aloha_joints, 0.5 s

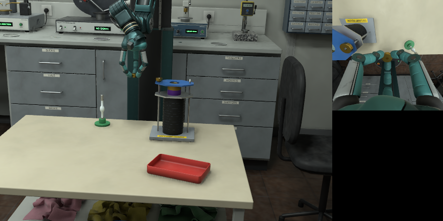R joints 22 22 91 38 -97 119, 512 -102 237, 0 0 -100, -65 -76 0, 18, tips 0 -18 152, 14 8 152, -15 9 152. Torso joints 774. Base. Camera 2146 -159 602, -95 11 -30, 10 99 3
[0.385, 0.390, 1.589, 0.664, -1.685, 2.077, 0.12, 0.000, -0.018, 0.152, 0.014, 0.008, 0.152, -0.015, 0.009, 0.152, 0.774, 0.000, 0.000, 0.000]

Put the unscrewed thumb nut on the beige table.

[0.609, 0.342, 1.459, 0.579, -1.409, 2.161, 0.03, 0.000, -0.004, 0.145, -0.004, -0.003, 0.141, 0.002, -0.002, 0.142, 0.774, 0.000, 0.000, 0.000]
